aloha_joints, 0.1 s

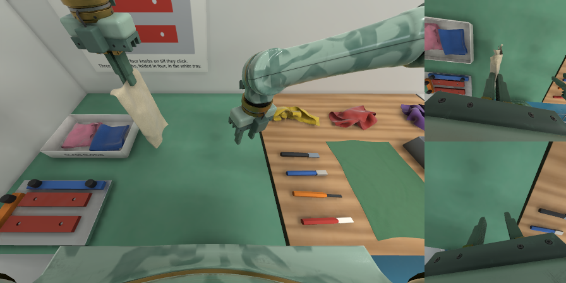R joints 122 28 -116 114 125 -81 78, 435 -103 931, 0 1 -100, 42 -91 -1, 40. L joints 124 42 -94 98 153 -123 93, 493 205 1092, -1 -1 -100, -13 -99 1, 5. Torso joints 265. Base. Head 0 55. Camera 169 0 1289, 57 0 -82, 0 -100 0
[2.172, 0.732, -1.637, 1.710, 2.665, -2.155, 1.620, 0.04, 2.136, 0.489, -2.026, 1.995, 2.186, -1.410, 1.353, 0.36, 0.265, 0.000, 0.000, 0.000, -0.001, 0.960]

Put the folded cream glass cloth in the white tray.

[2.183, 0.762, -1.652, 1.686, 2.673, -2.184, 1.605, 0.06, 2.136, 0.490, -2.026, 1.995, 2.186, -1.410, 1.353, 0.36, 0.265, 0.000, 0.000, 0.000, -0.004, 0.961]
